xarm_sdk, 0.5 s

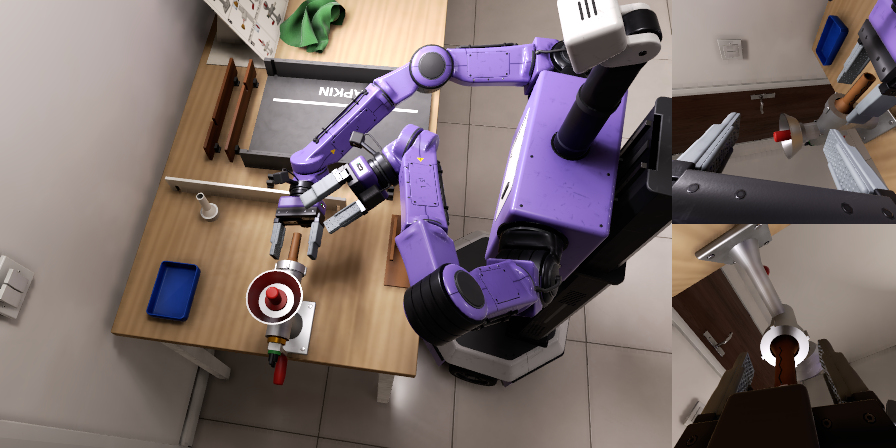R 512 291 140, -18 98 -1, -95 -17 28, 75. L 453 250 280, 66 69 -28, -34 -6 -94, 94. Base. Camera 237 639 1156, 19 -39 -90, -95 -32 -6
right.set_servo_cartesian([511.7, 291.0, 140.4, 91.3, 73.8, -168.4])
right.set_gripper_position(678)
left.set_servo_cartesian([453.1, 250.1, 280.3, -106.6, 11.2, -47.0])
left.set_gripper_position(850)
base.move(0.0, 0.0, 0.0)

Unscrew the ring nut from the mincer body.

right.set_servo_cartesian([507.4, 317.3, 139.1, 90.0, 38.9, -169.9])
left.set_servo_cartesian([453.2, 250.1, 280.3, -106.6, 11.2, -47.0])
base.move(0.2, 0.0, 0.0)
